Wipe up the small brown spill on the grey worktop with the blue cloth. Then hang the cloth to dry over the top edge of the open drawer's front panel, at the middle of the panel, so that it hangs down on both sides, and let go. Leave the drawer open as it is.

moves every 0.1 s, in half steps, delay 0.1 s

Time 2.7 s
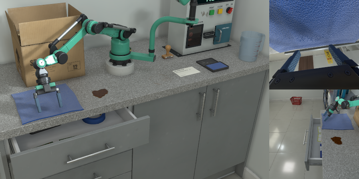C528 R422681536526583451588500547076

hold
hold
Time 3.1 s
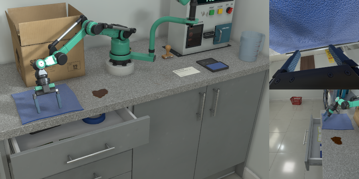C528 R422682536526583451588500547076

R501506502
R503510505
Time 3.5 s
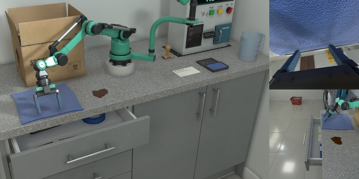C528 R422683537526583451588500547076

R501512502
R500512500
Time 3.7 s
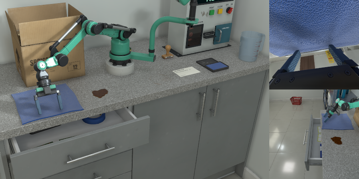C528 R422684537526583451588500547076

R500512500
R500512500
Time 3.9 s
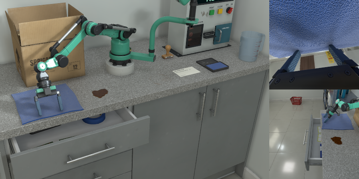C528 R422685537526583451588500547076

R500500500
hold
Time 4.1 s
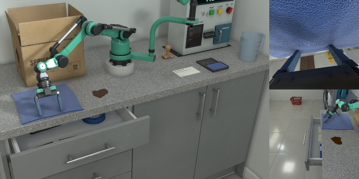C528 R422685538526583451588500547076

hold
hold
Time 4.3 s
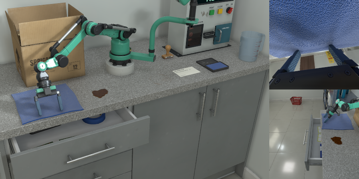C528 R422685537526583451588500547076

hold
hold
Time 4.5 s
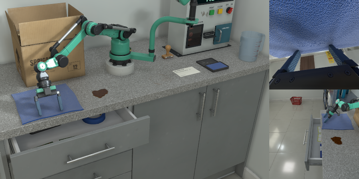C528 R422685537526583451588500547076

R501502498500500500490
R501502498500500500490
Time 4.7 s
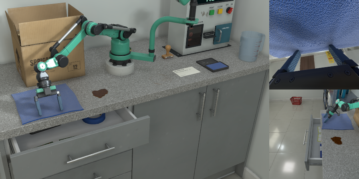C528 R422685537526583451588500547076

R501502498500500500490
R503502497
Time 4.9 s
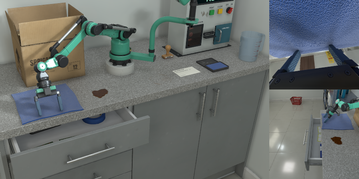C528 R422685537526583451588500547066

R503502497500500500490
R503502497500500500490
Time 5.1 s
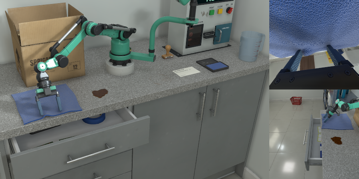C528 R423685537526583451588500547066

R501502496500500500490
R501502496500500500490
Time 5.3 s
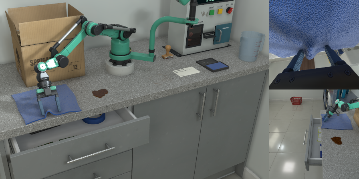C528 R423685537526583451588500547056

R501502496500500500490
R503502497500500500490
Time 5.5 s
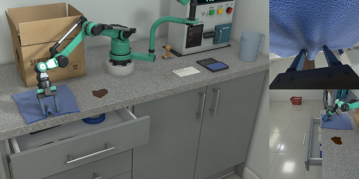C528 R423685536526583451589500547037

R502502499500500500490
R502502499500500500490
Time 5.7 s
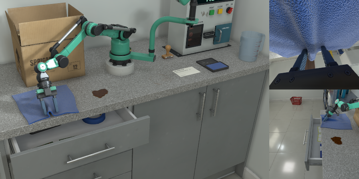C528 R423685536526583450589500546036

R501502498500500500490
R501502498500500500490
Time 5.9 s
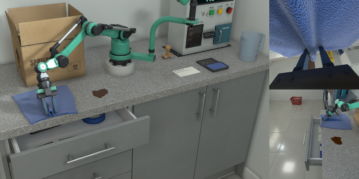C528 R423685536526583450589500546026

R500502500500498500490
R502502501500498500492
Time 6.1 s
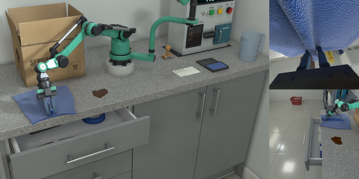C528 R423685536526583450588500547016

R500502500500500500492
R500502500500500500495
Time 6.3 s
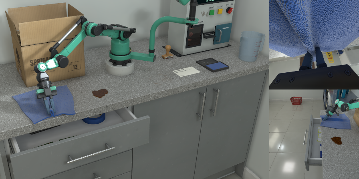C528 R423685536526583450588500547009

hold
hold
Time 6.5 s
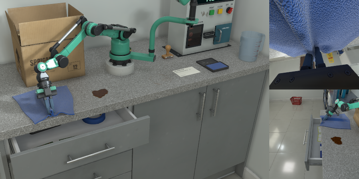C528 R423685536526583450588500547006

hold
R514498517504494507500
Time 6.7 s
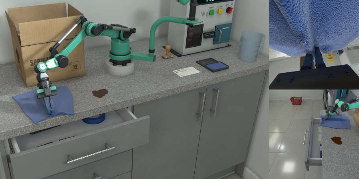C528 R423685536526583450588500547006

R530492538507488512500
R547486560511482520500
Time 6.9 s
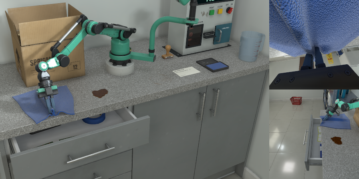C528 R425684540524585453586503550006

R557480575513476525500
R563480583515472527500
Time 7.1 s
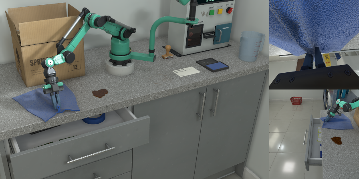C528 R431682547520589458582508557006

R561486583515472525500
R561494583515472527500
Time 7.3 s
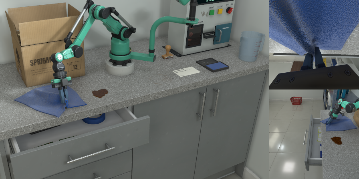C528 R437681555516592464575512565006

R562500585515472527500
R562508585515472527500
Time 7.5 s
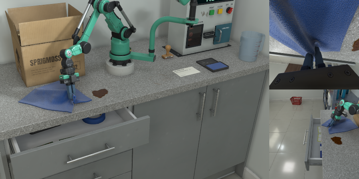C528 R444681564509595470567516572006

R559514582515472527500
R554516577515474525500
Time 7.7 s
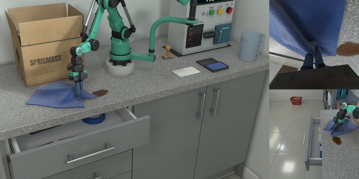C528 R450682573503597475558519579005

R548516569514478523500
R538514553509482517500
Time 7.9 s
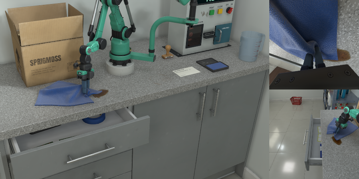C528 R455684580496598480550519584005

R528510538507486512500
R515508521
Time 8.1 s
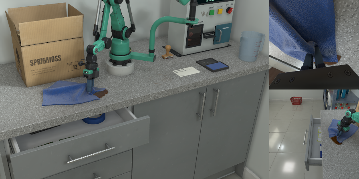C528 R458684584492598482544520587005

R506506508
hold
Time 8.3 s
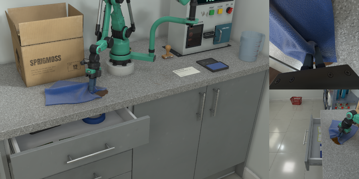C528 R458684585491598482543520588005

hold
R501506496
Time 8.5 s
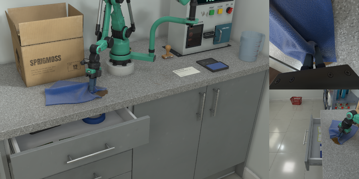C528 R459684585491598482543520588005

R511504484498500499500
R521504471494500500500
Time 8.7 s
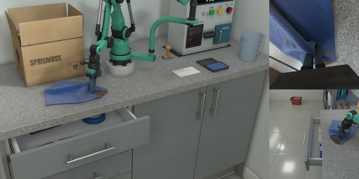C528 R460684584491598482543521588005

R533504453487500500500
R542502442484498499500
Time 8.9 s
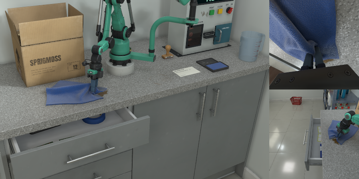C528 R462684580490597479543524587005

R549502442484498497500
R550502452487500494500
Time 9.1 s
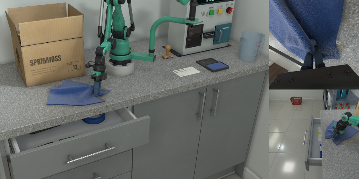C528 R467684575491596473543528586005

R543502488498500493500
R530504526511500493500
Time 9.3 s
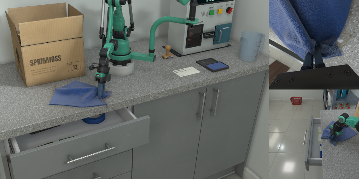C528 R472684573493596472543528586005

R503504553521500494500
R479504565526500495500
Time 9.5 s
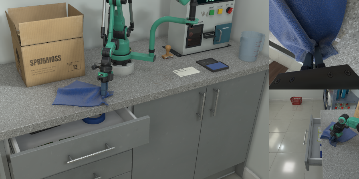C528 R473684578495597478543522587005

R467504567526502495500
R470504564527504493500
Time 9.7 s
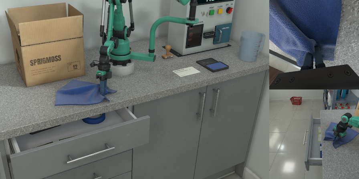C528 R469684585496599486544514589005

R500504548523514492500
R532502526519524493500
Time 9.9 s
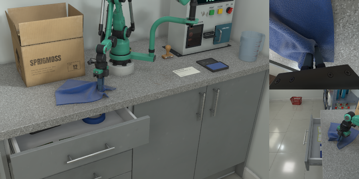C528 R468684590498600494547506588005

R548502493504532495500
R546504464489532497500
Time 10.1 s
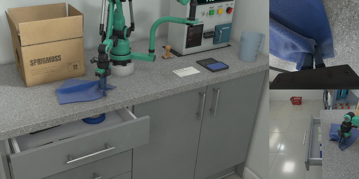C528 R474684589498600496558504581005

R541502446480532498500
R539500441475530499500
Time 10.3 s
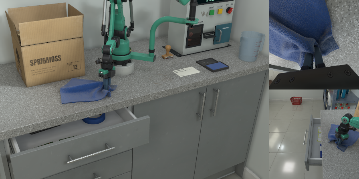C528 R477684586498600491565508576005

R532500443474526496500
R527502452478522496500
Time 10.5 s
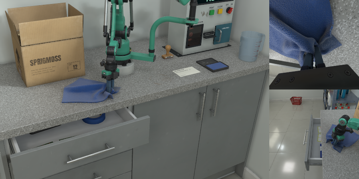C528 R481684580497598483571514569005

R515502469487514496500
hold
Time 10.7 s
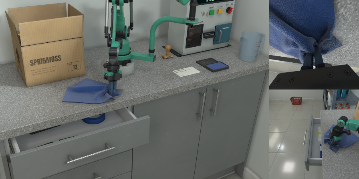C528 R483684577497598478575517564005

hold
hold
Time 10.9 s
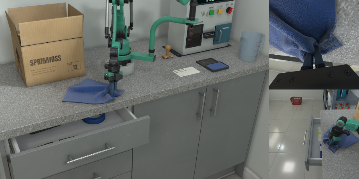C528 R483684577497597477575517564005

R484498476497506497500
R466494454493512494500
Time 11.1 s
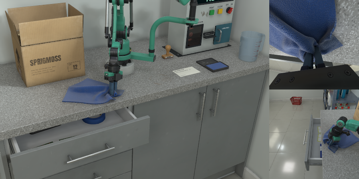C528 R482684575498597477576517563005

R443490431490516491500
R430486419487520488500
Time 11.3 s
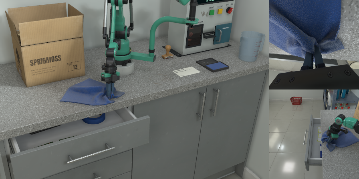C528 R477683569500597474579516559005

R424482411487520488500
R423482408485522487500
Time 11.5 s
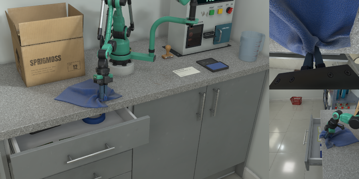C528 R467681558503595469585514551005

R430480406486520485500
R442474401485516481500
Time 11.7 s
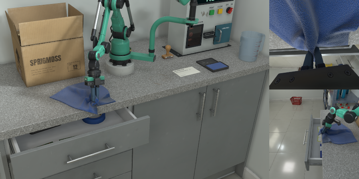C528 R460679548506593464589512544005

R461468392480510475500
R483466390478506470500
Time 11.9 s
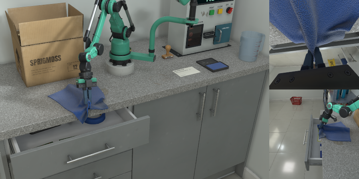C528 R457677540511591460590508542005

R503468386478504475500
R517474386479506479500
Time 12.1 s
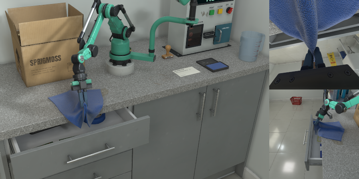C528 R457673529519586453591502540005

R533488391481508486500
R542502396484508491500
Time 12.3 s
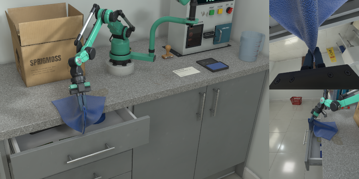C528 R459672518522582447592500538005

R545516405485508494500
R541528418485506494500
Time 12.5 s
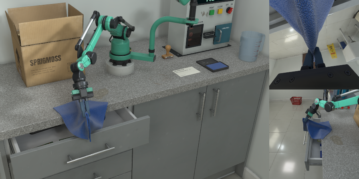C528 R464673508522579443593500536005

R530544442489504495500
R519560466
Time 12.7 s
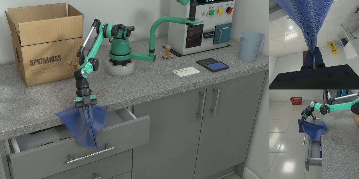C528 R467678501522576439594500535005

R504560493498502499500
R497554511
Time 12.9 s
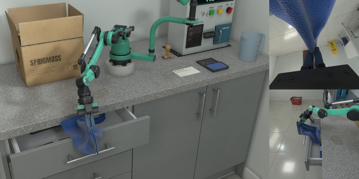C528 R468684500522575438594500534005

R490540518
R491530516
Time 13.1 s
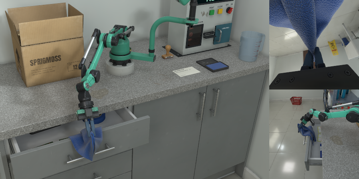C528 R467688502522575438594500534005

R495514509
hold
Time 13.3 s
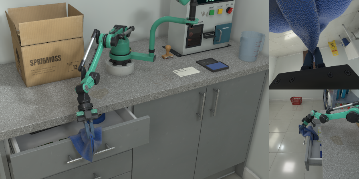C528 R466690503522575438594500534005

R500500500
hold
